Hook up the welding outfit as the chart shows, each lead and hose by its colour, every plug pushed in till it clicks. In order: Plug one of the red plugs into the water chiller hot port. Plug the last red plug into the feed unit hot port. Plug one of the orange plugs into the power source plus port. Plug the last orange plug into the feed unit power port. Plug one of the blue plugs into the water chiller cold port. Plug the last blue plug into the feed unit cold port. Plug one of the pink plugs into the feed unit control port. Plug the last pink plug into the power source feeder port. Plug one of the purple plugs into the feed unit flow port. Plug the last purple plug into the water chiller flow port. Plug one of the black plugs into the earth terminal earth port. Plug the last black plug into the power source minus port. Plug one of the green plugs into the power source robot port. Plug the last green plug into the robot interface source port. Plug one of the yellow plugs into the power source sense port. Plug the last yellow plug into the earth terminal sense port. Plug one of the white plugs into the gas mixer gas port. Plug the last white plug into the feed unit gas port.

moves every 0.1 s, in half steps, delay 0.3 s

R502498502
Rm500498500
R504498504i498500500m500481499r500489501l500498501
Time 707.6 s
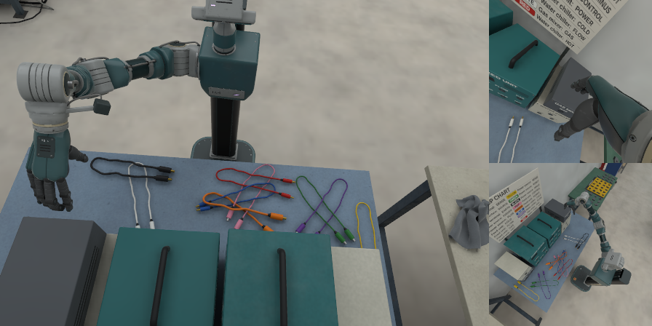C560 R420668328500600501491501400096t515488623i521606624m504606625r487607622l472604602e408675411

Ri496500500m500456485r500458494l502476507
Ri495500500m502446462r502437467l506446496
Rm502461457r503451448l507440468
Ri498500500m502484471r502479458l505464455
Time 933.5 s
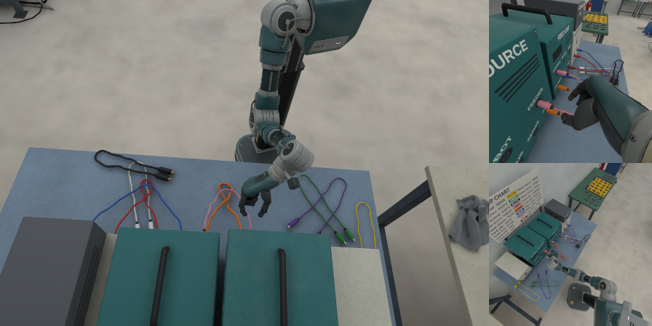C560 R525729340498585448400501505018t515524624i515570625m507544574r490540565l478539559e536738431

hold
hold
hold
B500500501
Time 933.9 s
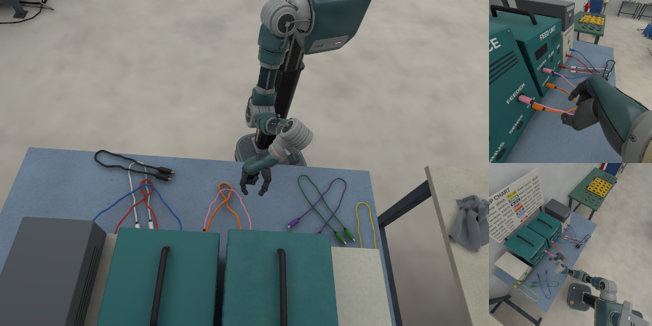C560 R525727352498586449400500504018t515524624i515570625m507543574r490540566l478539559e534740436

R502498504 B499501507
B498504519
B497507534
B495510547
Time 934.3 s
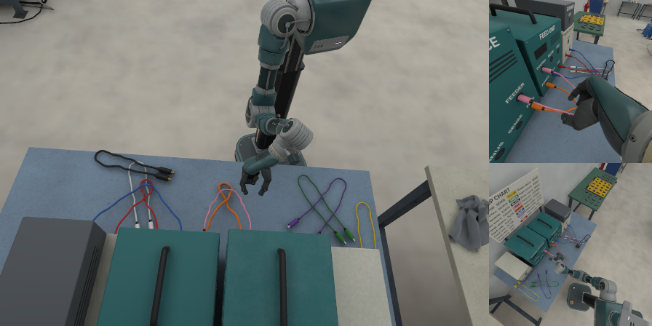C560 R525727352498586449400500504018t515524624i515570625m507543574r490540566l478539559e534740436

B494513558
B493515566
B492516572
B491517576
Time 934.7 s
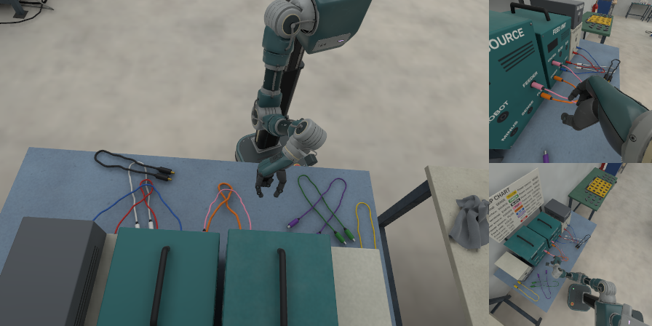C560 R544727350504586449400500493018t515524624i515570625m507543574r490540566l478539559e546740435

B491517577
B491516575
B492515571
B493513563
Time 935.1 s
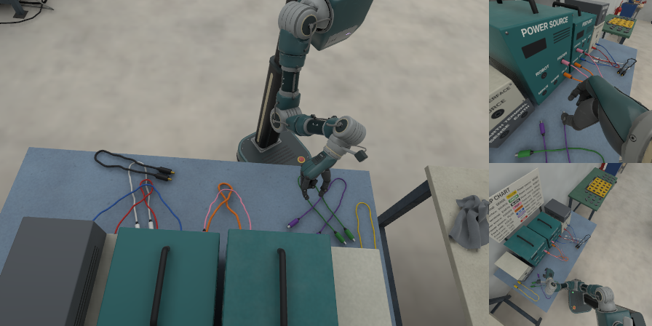C560 R582727352514586451404500472018t515524624i515570625m507543574r490540566l478539559e567740435

B495511553
B496509542
B497507529
B498504515
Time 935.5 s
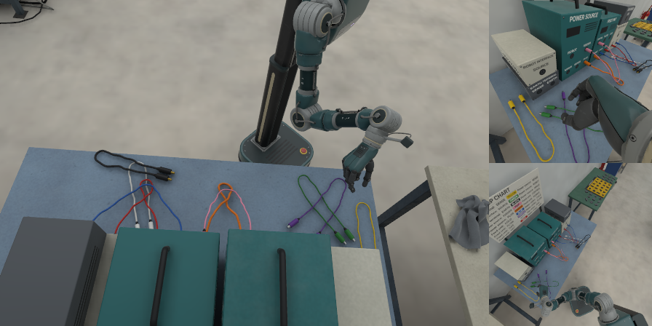C560 R616727361524586455412500453018t515524624i515570625m507543574r490540566l478539559e584740439

hold
hold
hold
hold
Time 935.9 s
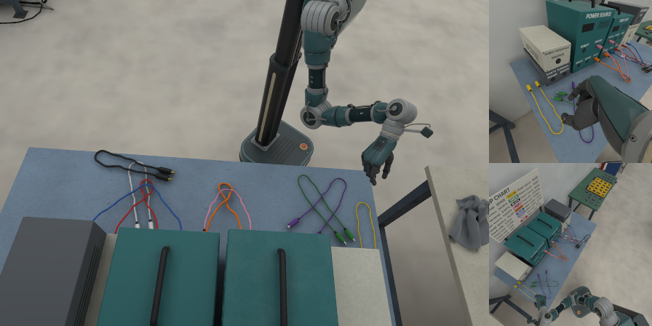C560 R629727367527586457415500447018t515524624i515570625m507543574r490540566l478539559e589740441

hold
R490504493498510499500
R479510478498520499500
R470516467498528499500
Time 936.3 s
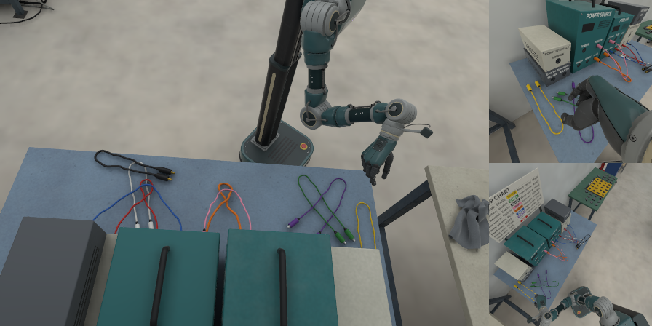C560 R628727366527586457415500447018t515524624i515570625m507543574r490540566l478539559e588740441

R466518462498534499500
R462520459497536501500
R462520459497536501500
R461520461496536499500e509486477
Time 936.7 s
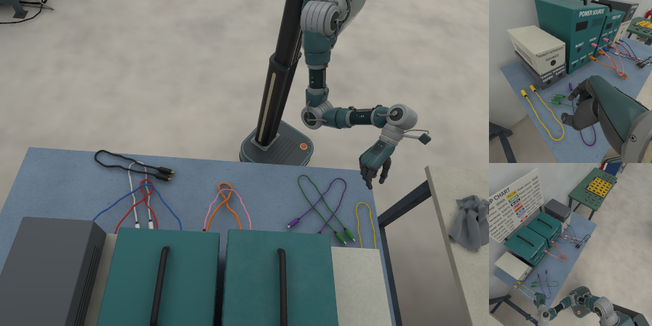C560 R623730361521585452408500461018t515524624i515570625m507543574r490540566l478539559e590739440

R459520464497536498500e507486476
R451520473498538499500e512488486
R444520483497538501500e524492500
R441520493497536501500e518496503
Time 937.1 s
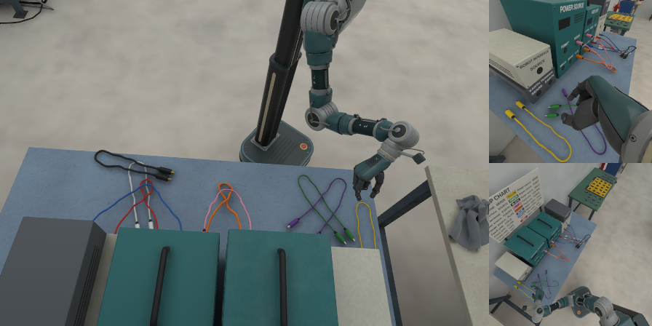C560 R615735351507584447401500486018t515524624i515570625m507543574r490540566l478539559e593737436

R439520497497536501500
R436520494497536501500
R437522496497536501500
R444520500497536501500
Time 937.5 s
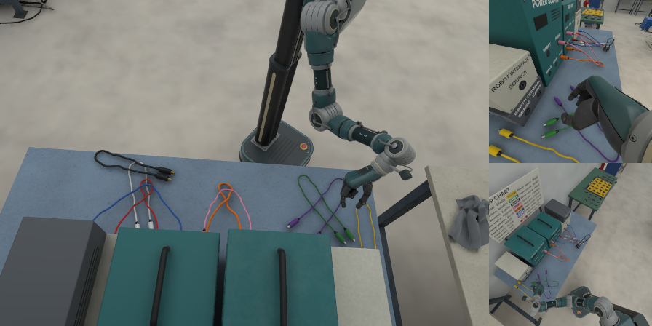C560 R603739347493584445401500513018t515524624i515570625m507543574r490540566l478539559e595735436

R454520507497536501500e514490490
R470520516499536502500e529488496
R485520526499536502500e533488498
R492520529498538503500e531488497
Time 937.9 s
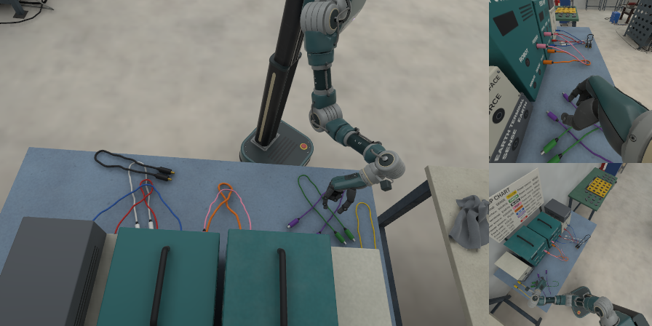C560 R589744346478582448408500539018t515524624i515570625m507543574r490540566l478539559e596734434

R492520529496538502500e537484499
R492522529497536501500e542480500
R492526526499534502500e541478497
R485536514499528502500e535478492
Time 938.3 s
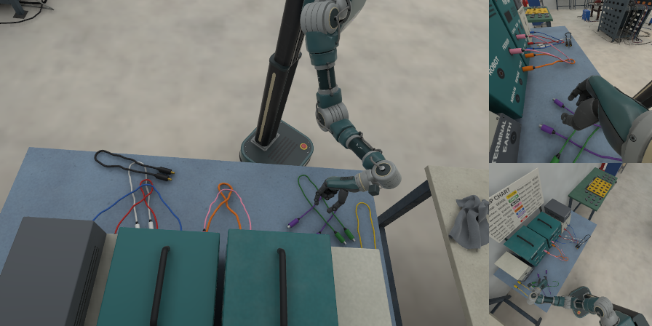C560 R585749351464581454422500562018t515524624i515570625m507543574r490540566l478539559e603732434

R477544501499520502500e517482485
R470550491500510500500
R469546486500504500500
R480528491
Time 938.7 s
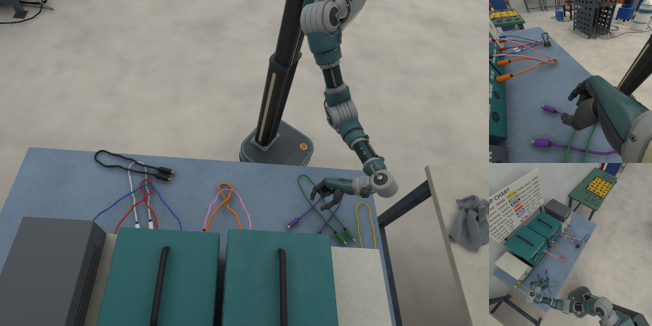C560 R582756355454580462437500578018t515524624i515570625m507543574r490540566l478539559e610728433

R494508498
hold
hold
hold
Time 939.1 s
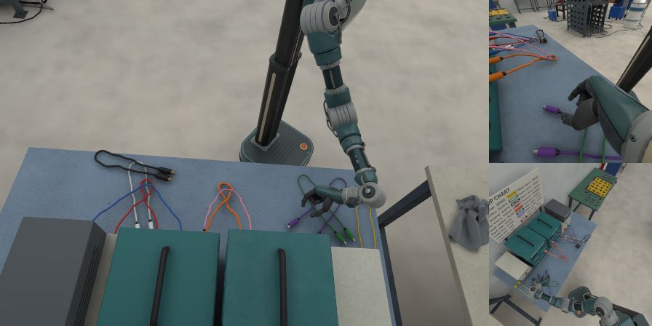C560 R577764352452580464440500580018t515524624i515570625m507543574r490540566l478539559e607728431

R494510498
R486520493
R478528490
R476532488
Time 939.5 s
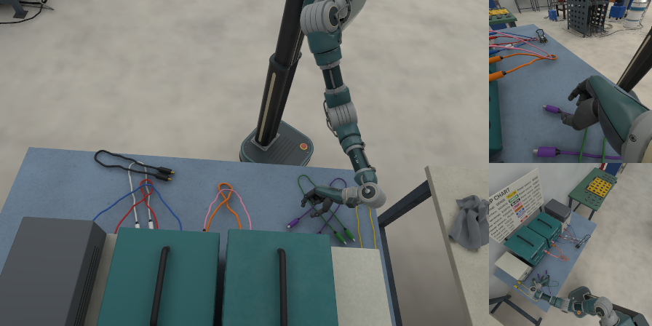C560 R577764352452580464440500580018t515524624i515570625m507543574r490540566l478539559e607728430

R478534490
R478532490
R481528492
R486522493
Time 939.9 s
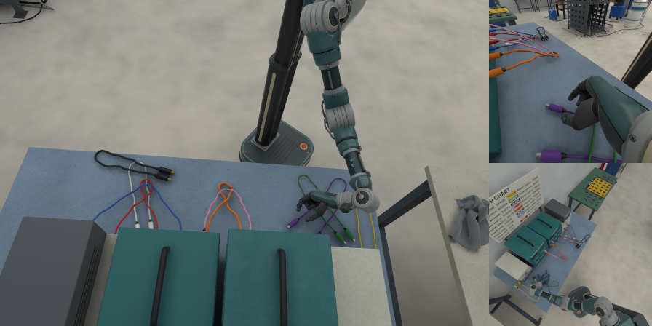C560 R573771350452580464440500580018t515524624i515570625m507543574r490540566l478539559e603727427

R491514496
R492508497
R496504499
hold
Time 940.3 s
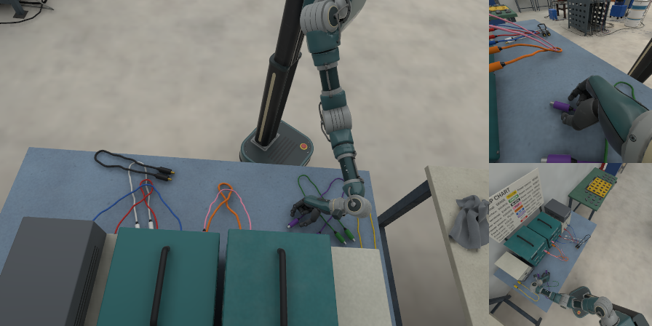C560 R570777347452580464440500580018t515524624i515570625m507543574r490540566l478539559e601726425

hold
Rt500502500i500498500
Rt500504500i500496500
hold
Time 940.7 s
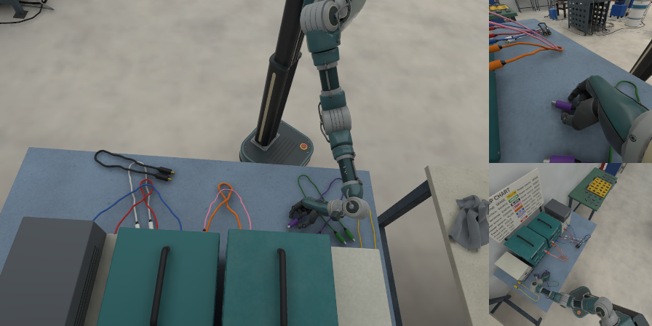C560 R569777347452580464440500580018t515524624i515570625m507543574r490540566l478539559e600726424

Rt499504500i499495500
Rt499503500i499495500
Rt500503500i500494500
R501504503499500497500t500503500i500493499
Rt500503500i501492499
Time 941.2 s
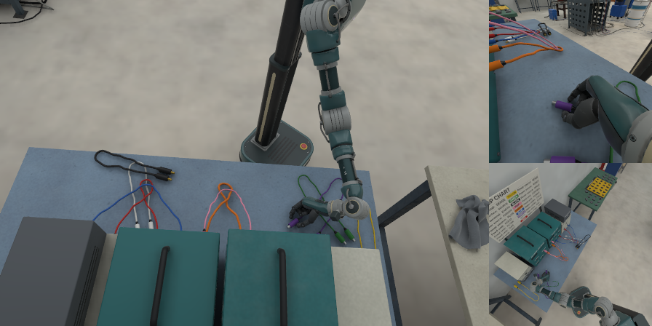C560 R569777347452580464440500580012t515528624i515567626m507543574r490540566l478539559e600726424

Rt500503500
Rt500503499i500495499
Rt501515495i502485494m500500498r500501498l501501498
Rt502525490i504474488m500500497r500500497
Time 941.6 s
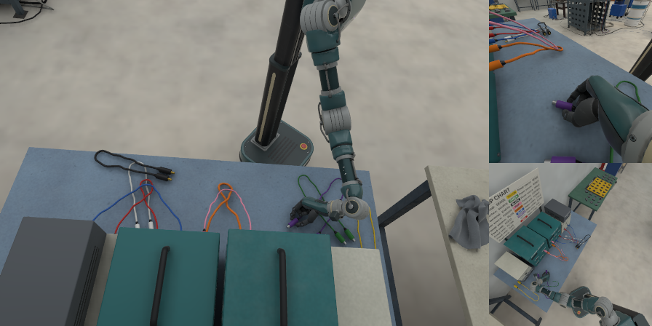C560 R569777347452580464440500580006t516531624i516561626m507543574r490540566l478539559e600726424

Rt503528488i506472486m500500497r500500497l501500497
Rt502528488m500500497r500500497l501500497
Ri504472486m500500497r500500497
Rm500500497r500500497l500500498
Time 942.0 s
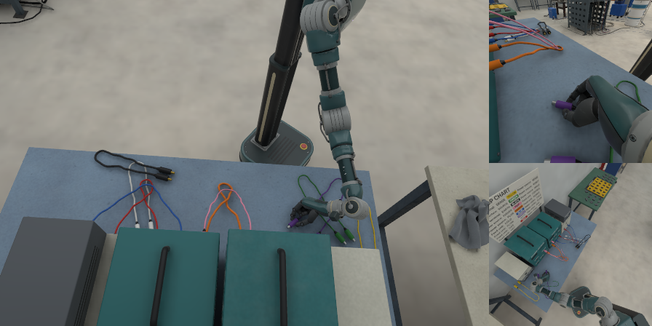C560 R569777347453580464440500580003t516533624i518560625m507543572r490540564l479540557e600726424

Rm500500497r500500497l500500498
R502500504
R502490504i505473487m500500497r500501497l500501498
R501476506
R499454504t503525490i505475489m500500497
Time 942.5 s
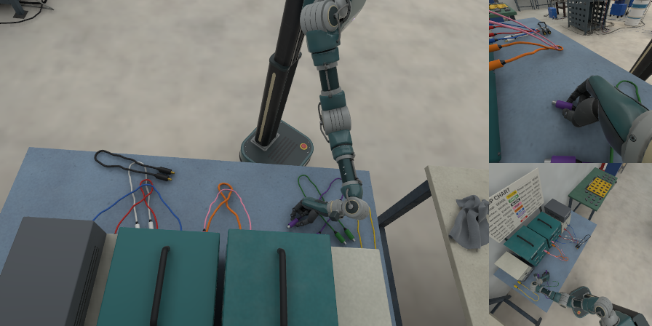C560 R569777346453580464440501580003t516533624i516559625m507544567r490540559l479539554e600726424

R501434503t502517494i502483493r500501499l500501499e524490504
R502414501498496503500t502512496i502488496m500501498e531488504
R509404501497494505500t502513496i502486495r499501499l500501499
R514398497493490510500t502517495i503483494r499501499
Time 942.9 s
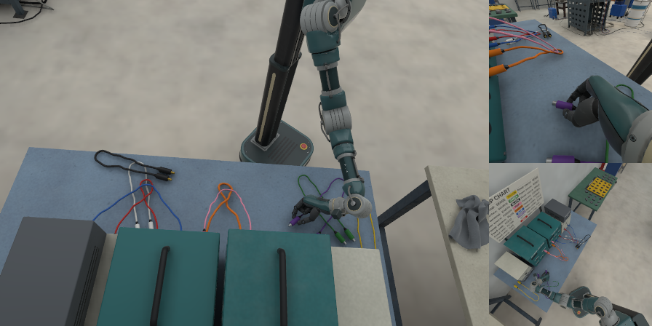C560 R569769347453580464440501580004t515533624i516560625m507544564r490541557l478541552e603726425

R521396495491486513500t503520493i504480492
R523396494488484514500t503523491i504478491r500501500
R527398497485484514500t504526489i504475488
R528398505484482516500t504528487i503472486
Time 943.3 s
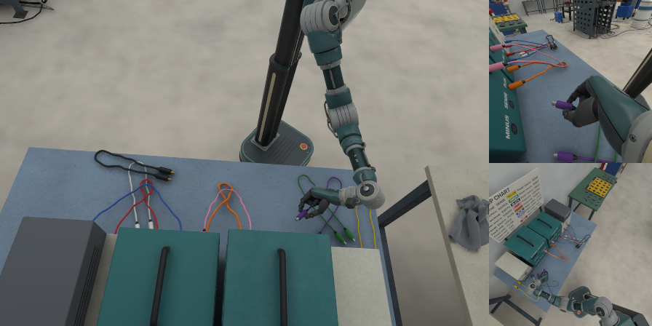C560 R572748345451576457434500575004t515533624i517560625m507545563r490542556l478542551e608725428

R527400514483482517500t504528488
R529402525480482518500i505472487
R529404532479480517500
R530404538477480518500
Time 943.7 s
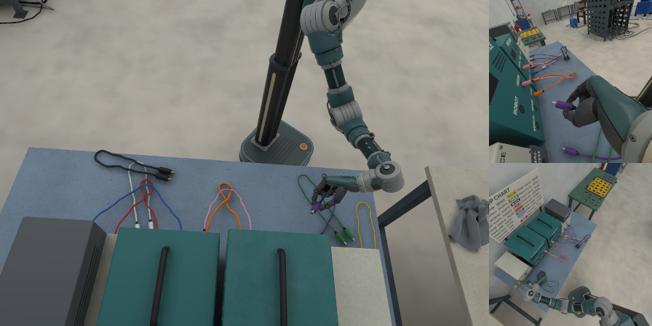C560 R578726345450565443425500566004t515534624i517559625m507545563r490543556l478542551e610726431

R527404538476482517500
R527404535475482515500
R528404534475482515500e487510501
R527402528475482515500e484506491
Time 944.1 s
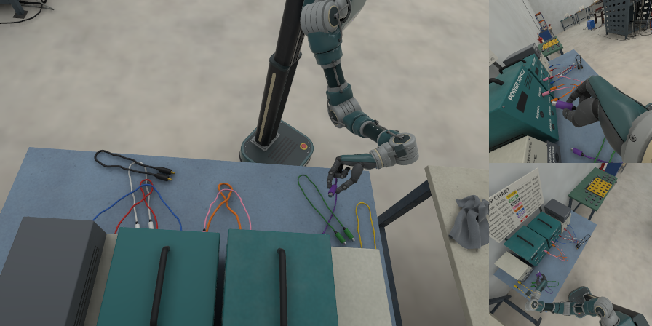C560 R584705351453549427416500554004t515533624i516559625m507545563r490543556l478542551e611730437

R521400522474482513500
R519398518474482513500
R520398516472482512500t504525490i504475489
R519398515473480511500t504524491i504477490r500501499e492486473
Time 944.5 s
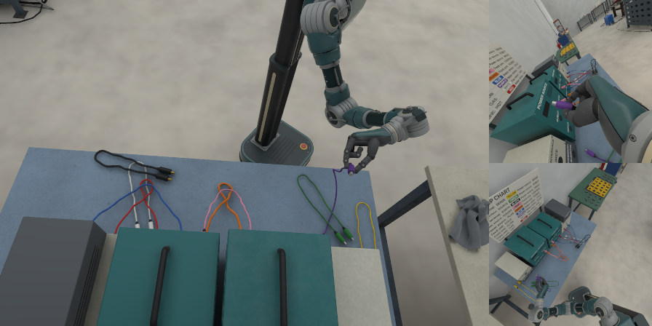C560 R590683356460531414409500542004t515533624i516559625m507545563r490543556l478542551e609730437

R517398514472480509500t505525489i504475488e481482457
R515396513473482508500t504524490i503476489e475476449
R514396512474482506500t504525490i504475489e487470452
R510396510474480506500t503518493i503482493e498466460
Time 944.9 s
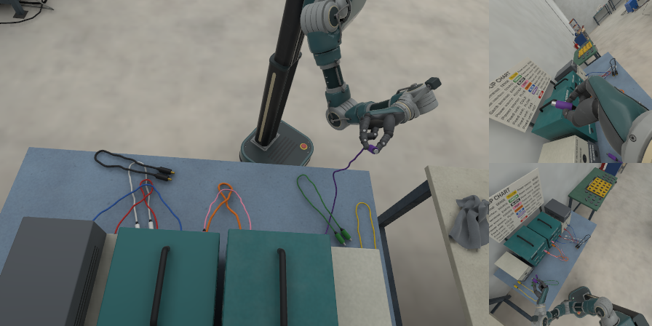C560 R594664358469513406405500531004t515533624i517560625m507545563r490543556l478542551e609728434

R508396510477480506500t503520493i503481492e506464463
R503394509478482504500t503523491i503478490e508456460
R501398506476484503500t504526490i505475489
R499410504479486502500t504528488i504472487
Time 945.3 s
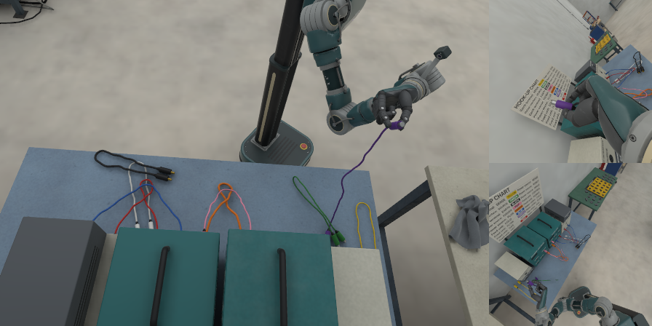C560 R597639359484492402401500516004t516533624i516560625m507545563r490544556l478542551e607720422

R501428506484488501500
R500458507492492502500i505473487
hold
Rt503525489i504476489
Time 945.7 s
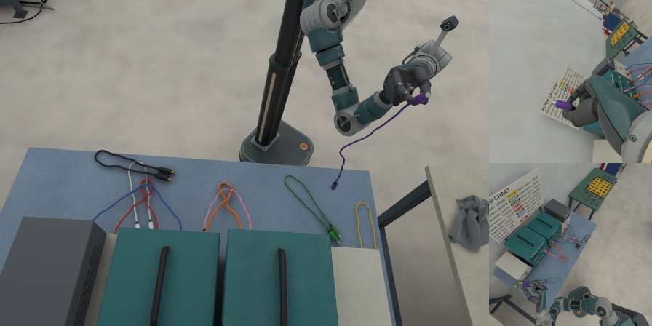C560 R598619360495478403400500505004t516533624i516559625m507545563r490544556l478542551e610711415

Rt502517494i502483493
Rt502512496i500488495
hold
hold
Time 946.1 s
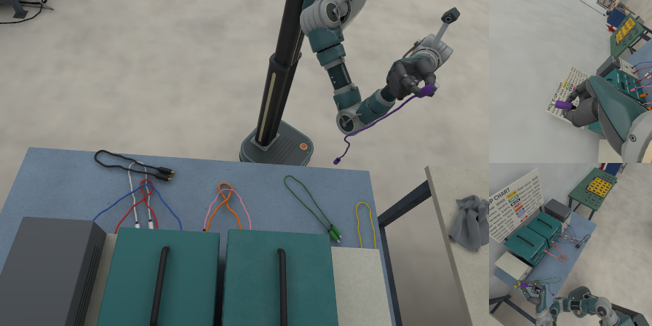C560 R598618360496477403400500504004t516533624i518560625m507545563r490544556l478542551e610710414

R498498506i501487496
hold
R499498504
hold
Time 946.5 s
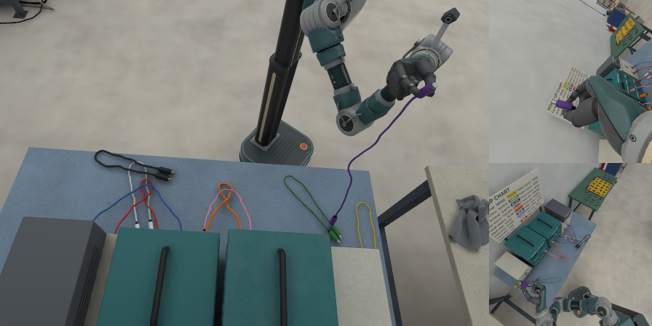C560 R598618360496477403400500504005t516533624i516560625m507545563r490544556l478542551e610710414

hold
hold
hold
hold
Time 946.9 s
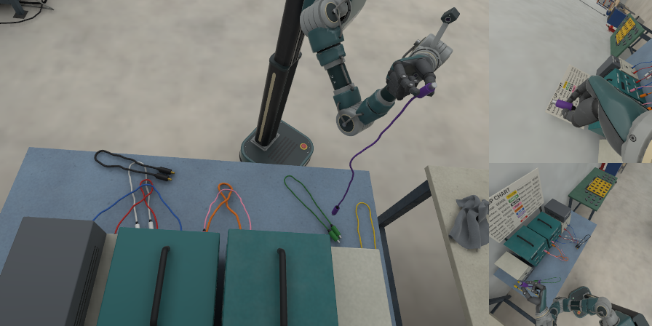C560 R598618360496477403400500504005t517533623i515560625m507545563r490544556l478542551e610710414

hold
hold
hold
hold
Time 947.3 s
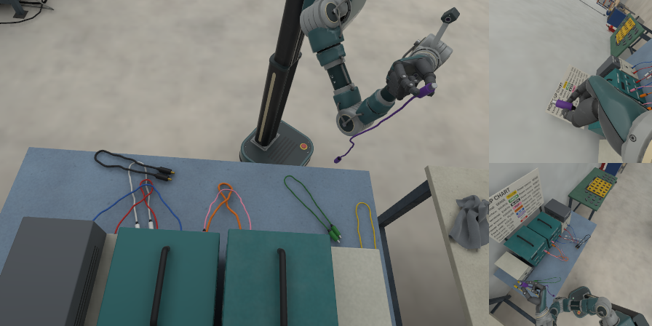C560 R598618360496477403400500504005t517533623i515560625m507545563r490544556l478542551e610710414

Rt500512497
hold
hold
hold
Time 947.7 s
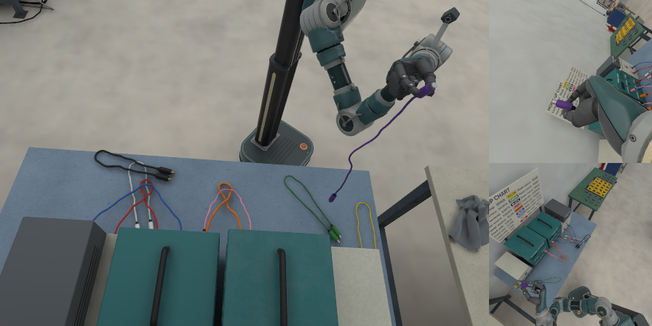C560 R598618360496477403400500504005t516533624i515560625m507545563r490544556l478542551e610710414

hold
hold
hold
hold
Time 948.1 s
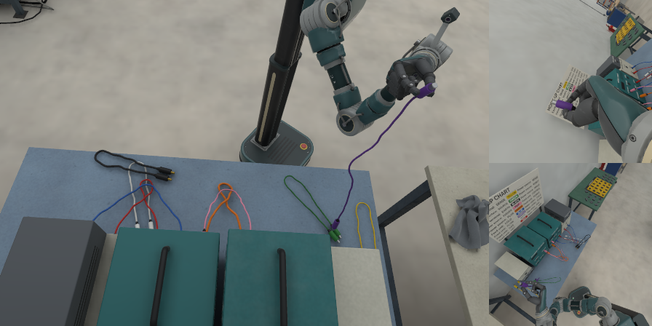C560 R598618360496477403400500504005t516533624i516560625m507545563r490544556l478542551e610710414

hold
hold
hold
hold
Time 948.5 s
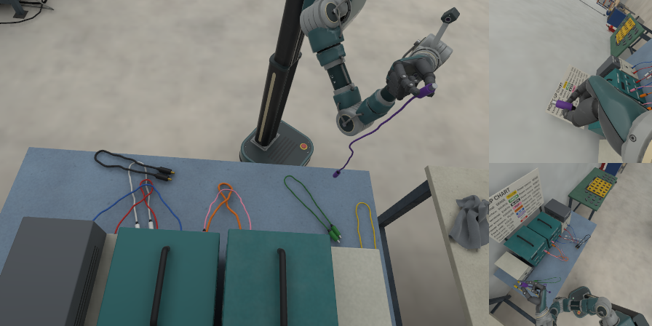C560 R598618360496477403400500504005t516533624i516560625m507545563r490544556l478542551e610710414

hold
hold
hold
hold
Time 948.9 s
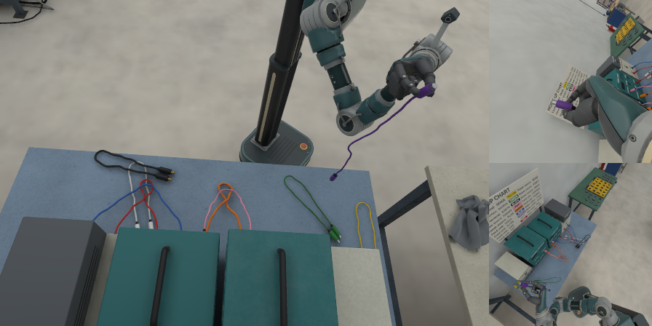C560 R598618360496477403400500504005t516533624i516560625m507545563r490544556l478542551e610710414

hold
hold
hold
hold
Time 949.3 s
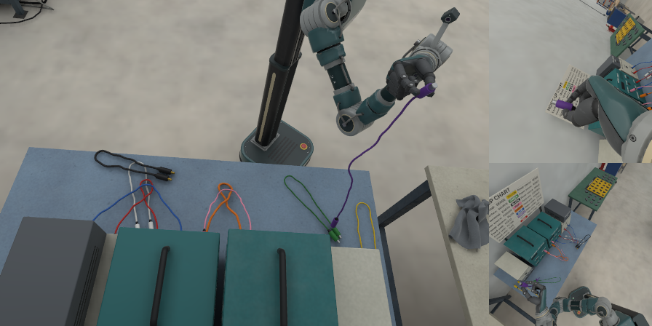C560 R598618360496477403400500504005t516533624i516560625m507545563r490544556l478542551e610710414

hold
hold
hold
hold
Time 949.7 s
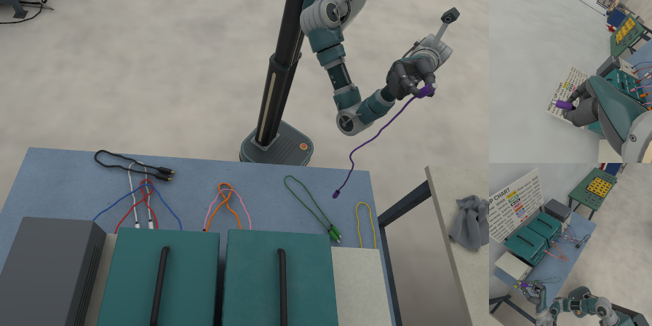C560 R598618360496477403400500504005t516533624i516560625m507545563r490544556l478542551e610710414

hold
hold
hold
R473502508500506500500
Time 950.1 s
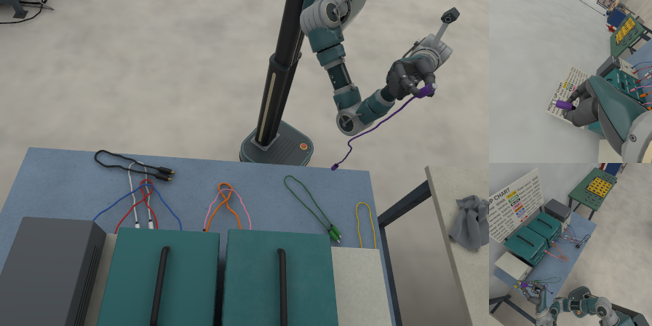C560 R598618360496477403400500504005t516533624i516560625m507545563r490544556l478542551e610710414

R443506512500512500500e470510491
R417510515501516498500e458512488
R405512517503518499500
R401512517503520499500
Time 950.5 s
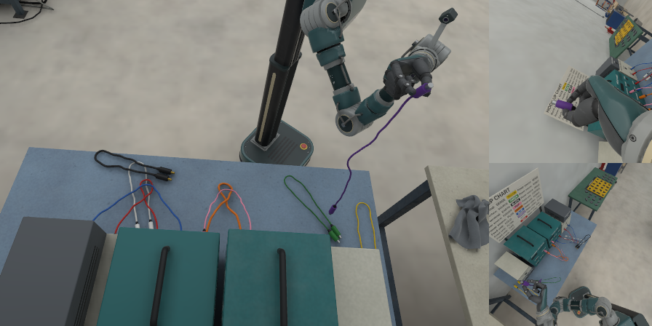C560 R593618361492477403400500508005t516533624i516560625m507545563r490544556l478542551e607711414

R401512517503522499500
R401514517503522499500t501514495i503485495e450514492
R405518517504522498500t500512496i502487496e450516495
R418534514507524497500e458522505
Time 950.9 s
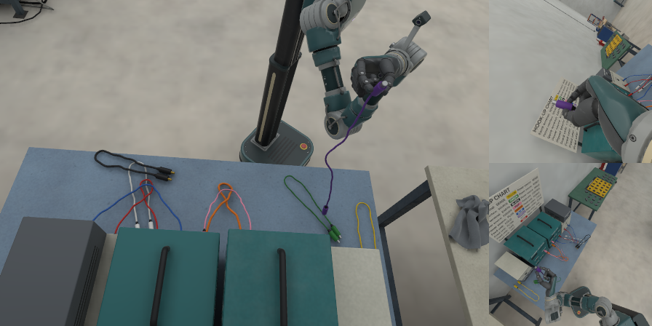C560 R571621363479479405402500522005t516533624i516560625m507545563r490544556l478542551e598714412

R435552509511526495500t501514496i502485495e469530517
R457572502515528493500t502517494i503482493e481536528
R470584498516528491500t503520493i504479492e491538535
R467590494517522490500t503523491i504477490e491540538
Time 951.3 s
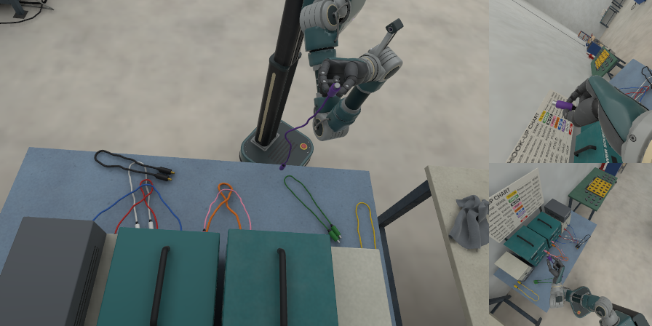C560 R553629365462484409408500538005t515533624i515560625m507545563r490544556l478542551e589719413

R456588494518512488500t503525489i504474488e487538537
R443582495520498489500t504528488i501472486
R434578493520488489500t507527488
R430576493518482491500t511526489
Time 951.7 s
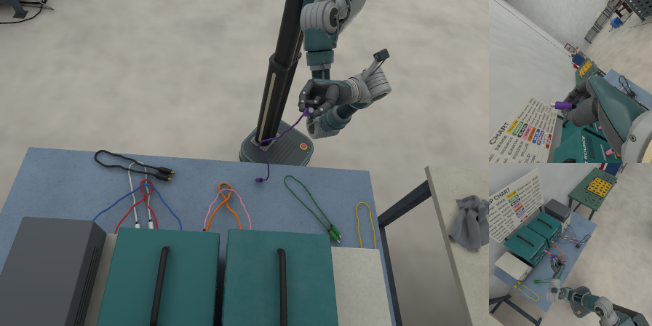C560 R545648364448498414414500552002t512535623i523559625m507545563r490544556l478542551e587727421

R431574491518480491500t511527488e465532539
R431574491518480491500e462528537
R430574493518480491500e462524534
R428574492519480494500e458522532
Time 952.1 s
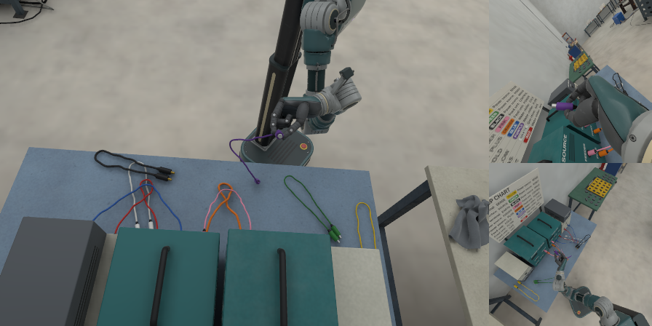C560 R532663362457511410410500543004t513533624i517559625m507545563r490544556l478542551e583733427

R426570490519480494500e453516529
R422568490519480494500e446512526
R419564487518480495500e441506522
R417564486519480496500t502528488i505473487e438502520
